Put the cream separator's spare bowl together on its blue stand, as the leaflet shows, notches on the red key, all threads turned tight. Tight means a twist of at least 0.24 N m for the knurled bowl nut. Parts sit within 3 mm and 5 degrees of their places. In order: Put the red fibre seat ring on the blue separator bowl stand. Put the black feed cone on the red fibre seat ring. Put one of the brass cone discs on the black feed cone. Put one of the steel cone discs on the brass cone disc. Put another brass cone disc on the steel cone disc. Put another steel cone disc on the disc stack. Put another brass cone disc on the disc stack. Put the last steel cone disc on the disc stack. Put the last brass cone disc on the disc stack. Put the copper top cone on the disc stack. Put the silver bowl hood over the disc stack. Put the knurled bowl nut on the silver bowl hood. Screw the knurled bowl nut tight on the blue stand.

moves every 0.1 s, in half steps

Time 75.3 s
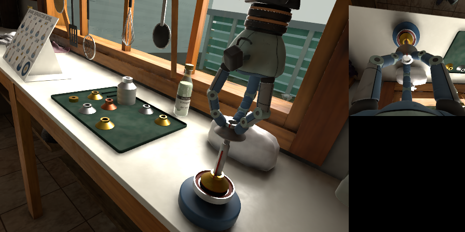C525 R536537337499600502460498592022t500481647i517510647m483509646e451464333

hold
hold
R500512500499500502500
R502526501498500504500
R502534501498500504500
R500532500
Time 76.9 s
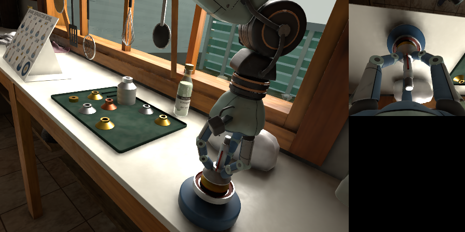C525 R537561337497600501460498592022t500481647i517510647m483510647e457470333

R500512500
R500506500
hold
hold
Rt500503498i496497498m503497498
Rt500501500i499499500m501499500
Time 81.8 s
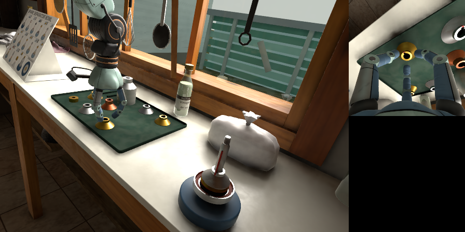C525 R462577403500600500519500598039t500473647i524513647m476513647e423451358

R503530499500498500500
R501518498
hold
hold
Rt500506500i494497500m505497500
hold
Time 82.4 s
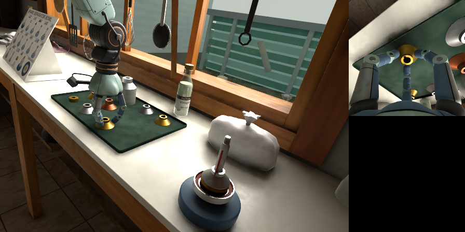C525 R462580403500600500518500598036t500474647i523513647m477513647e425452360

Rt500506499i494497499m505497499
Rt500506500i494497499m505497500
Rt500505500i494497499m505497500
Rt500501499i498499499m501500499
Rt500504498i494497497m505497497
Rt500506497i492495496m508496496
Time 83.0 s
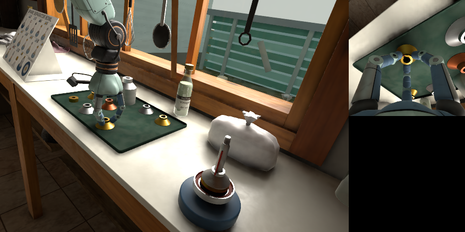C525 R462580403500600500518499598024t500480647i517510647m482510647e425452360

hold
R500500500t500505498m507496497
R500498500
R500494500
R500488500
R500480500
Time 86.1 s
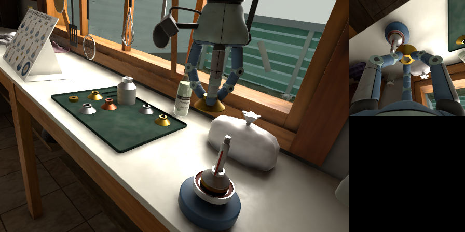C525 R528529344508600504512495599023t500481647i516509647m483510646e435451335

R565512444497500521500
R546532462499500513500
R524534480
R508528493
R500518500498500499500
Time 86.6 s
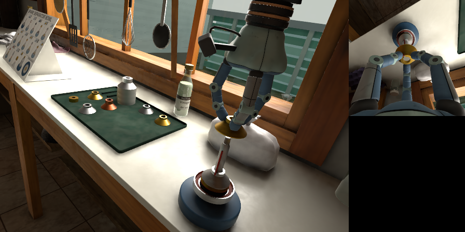C525 R536535337500600503512497599023t500481647i516509647m483510646e451463333

R500510500
hold
R500502500
hold
hold
R501512503
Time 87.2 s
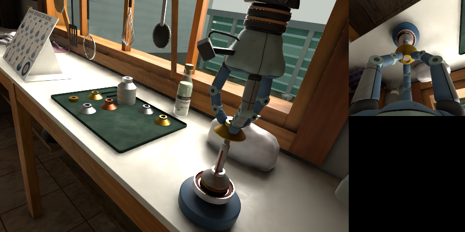C525 R536536337500600503512498599023t500481647i516509647m483510646e451463333

R501526503502500501500
R502532501
R501532498
R500530500
R497530501
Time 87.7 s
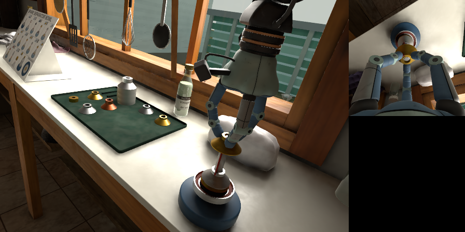C525 R536545337499600503512497599023t500481647i516509647m483510646e453465333

R500530500
R500530500
R500532500
R500536500
R500540500
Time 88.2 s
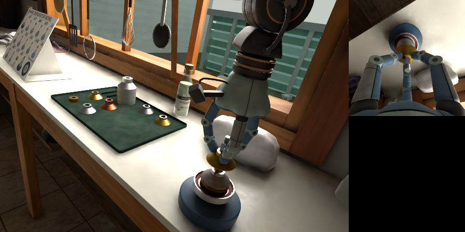C525 R536552337499600503512497599022t500481647i516509647m483510646e454467333

R500540500
R500532500i494496497m505496498
R500520500
R500510500
R500506500
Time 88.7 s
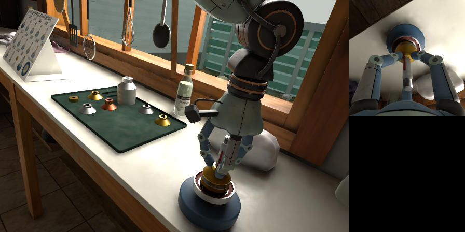C525 R536561337499600503512497599022t500481647i516509647m483509646e456469333

hold
hold
Rt500503499i497498499m503498499
Rt500499500i500499500m501500500
Rt500498500i502501500m498501500
Rt500496500i504502500m496502500
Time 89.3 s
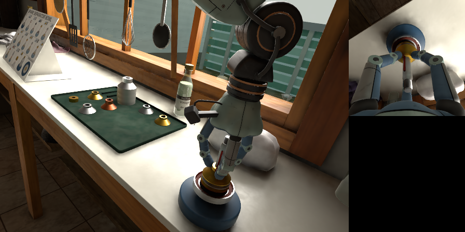C525 R536561337499600503512497599026t500479647i518510647m482510647e456469333

Rt500496500
hold
Rt500499500i502501500m499501500
Ri501501500
R500490500t500497500i503503500m497502500
R500474500
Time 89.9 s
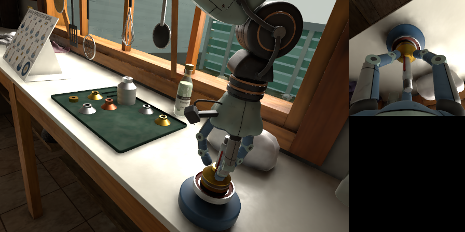C525 R536561337499600503512497599034t500475647i522512647m478512647e456469333

R500450500
R500422500
R496404505501500498500
R488400512500502496500
R466418531501504489500
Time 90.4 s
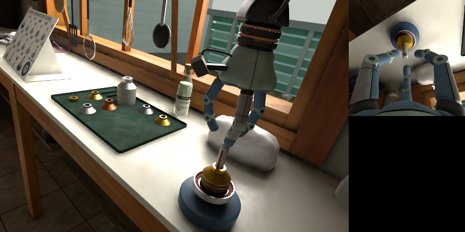C525 R535539338501600503512496599039t500472647i524514647m476513647e449462333

R437452557500506480500
R415484576504506471500
R405504584508506464500
R403516583511508466500
R402524585515508472500
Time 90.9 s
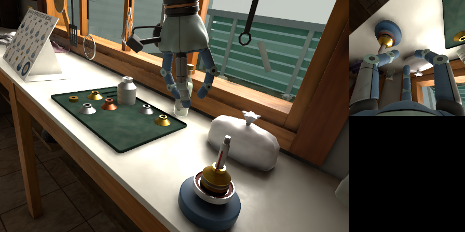C525 R514535358529595508517487598039t500472647i524514647m476513647e417444336

R404528586515506482500
R405528584514504493500
R407528583514504502500
R408530586514504508500
R408532586513504510500
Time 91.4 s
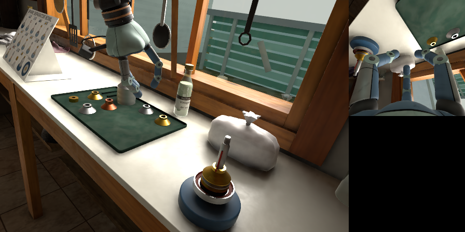C525 R488542382536591518521473594039t500472647i524514647m476513647e402439334

R409534584512504512500
R409536584510504516500
R411538585503504523500
R414540586493504530500
R414542586485504533500
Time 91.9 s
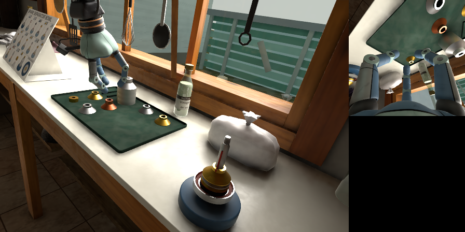C525 R462552405522595520530474592039t500472647i524514647m476513647e405440339

R418546583479506532500
R422550579476506529500
R433556566479504521500
R452560548485504513500
R471554529492502507500
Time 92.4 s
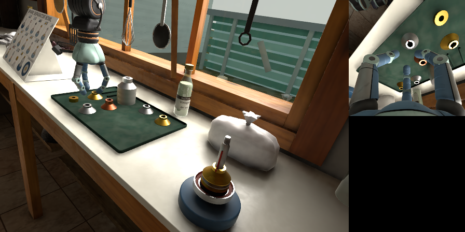C525 R443566423502600501538498592039t500472647i524514647m476513647e414449362

R486542511
R497526503
R499514502
hold
R500502500
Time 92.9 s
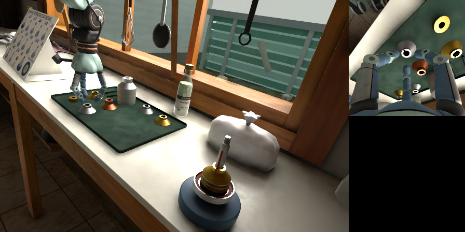C525 R441573425500600500538500592039t500472647i524514647m476513647e416451367

hold
hold
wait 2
R501516498
R499530497500498500500
R499534497
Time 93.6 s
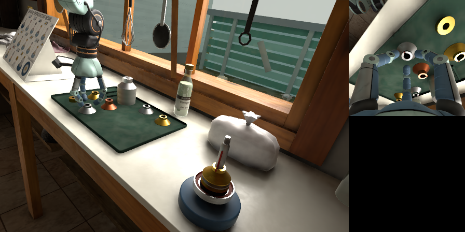C525 R441577425500600500537500593039t500472647i524514647m476513647e417453368

R500528500
R500516500
hold
hold
R500500500t500506500i495497500m505498500
hold
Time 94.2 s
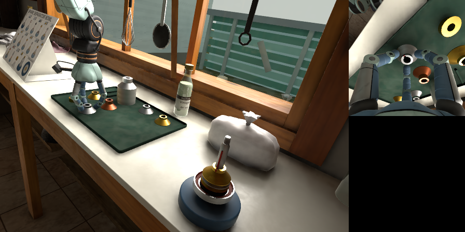C525 R441580425500600501537499593037t500474647i523514647m477513647e418454371

Rt500506500i495497500m505497500
Rt500506500i495497500m505497500
Rt500506500i495497500m505497500
Rt500500499i499499500m502499500
Rt500504498i494496497m505497497
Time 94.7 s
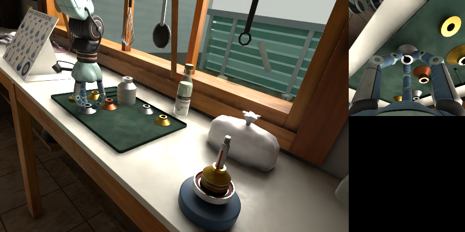C525 R441580425500600501537499593025t500480647i518511648m482510648e418454370

Rt500506497i491494495m508495495
Rm508496496
R500500500
R500498500
R500494500i493496497
R500488500
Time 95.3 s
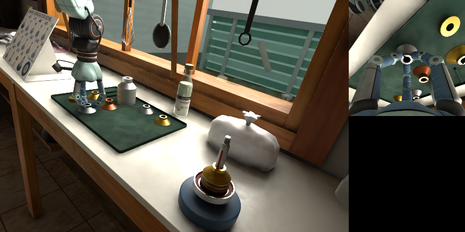C525 R441579425500600500537499593023t500481647i517510647m483510646e418454370

R500480500
R500476500
R500476500
R502480501
R500488500
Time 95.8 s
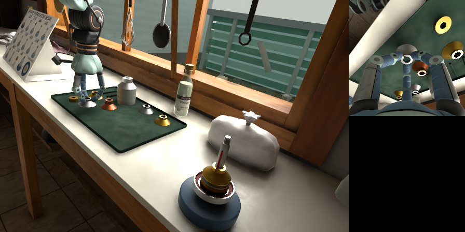C525 R441573425500600501537499593023t500481647i517510647m483510646e416451367

hold
R500500500
hold
R500498500
R501484498
R507468494501500498500
R522448481506498496500
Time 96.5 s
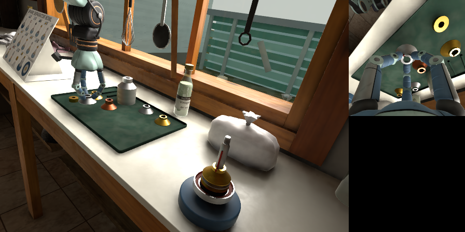C525 R441570424501600501537499593023t500481647i517510647m483510646e415450364

R538436465512498492500
R556436444518496484500
R573442428523494478500
R580450422523494473500
R583454419519494469500m506495497
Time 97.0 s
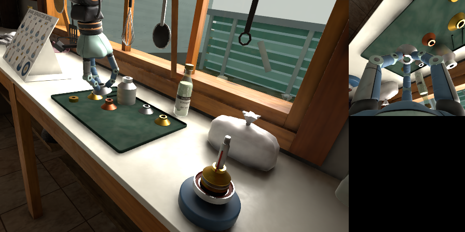C525 R458554409516597519531476592022t500481647i517510647m483510646e407441342

R582456421509494471500
R584458422502496477500
R586462423494496484500
R588462422488496488500
R589464420486496492500
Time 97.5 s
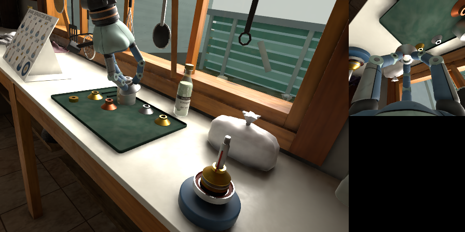C525 R482542387533592522521470593022t500481647i516510646m483509646e400439333

R589466420486498492500
R589468420485498493500
R589470420486496498500
R592472419484494506500
R595474418484494517500
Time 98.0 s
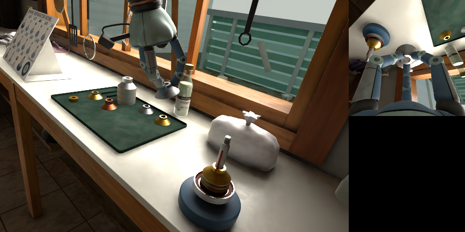C525 R506533365534593512516482597022t500481647i516510646m483509646e409441335

R596478419485496528500
R596482419487496534500
R593490421491494533500
R583498428493494530500
R565516444497496521500
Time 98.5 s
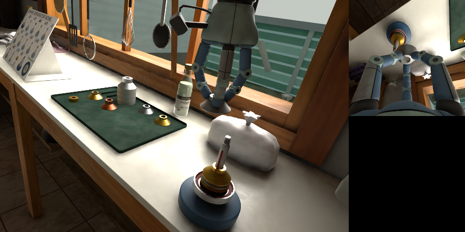C525 R530529343505600503513496599022t500481647i516510646m483509646e441456335

R544532461499498513500
R523536478
R510530493
R502518501500500500500t500505498i495496498m506497498
R499508502t500504498i496497498m505498498
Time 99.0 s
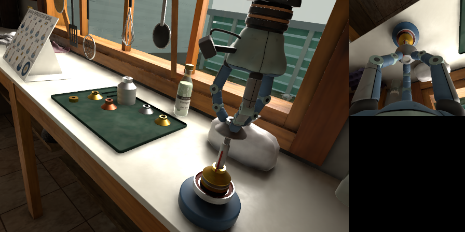C525 R537536337499600503512498599022t500481647i516510647m483509646e451464333

R500504500
hold
Rm504497498
hold
hold
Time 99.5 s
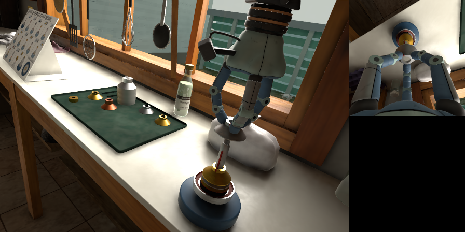C525 R537537337499600503512498599023t500481646i517510647m483510646e451464333

R500514500
R499530497503500499500
R499534497
R500532500
R500534500
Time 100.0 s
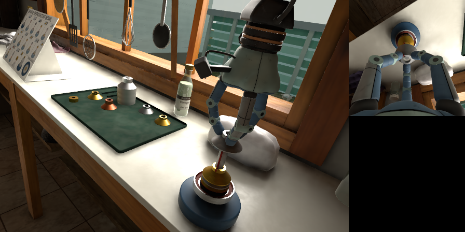C525 R537543337500600504513496599023t500481646i517510647m483510646e452465333

R500534500
R498532499
R500534500
R500538500
R500542500
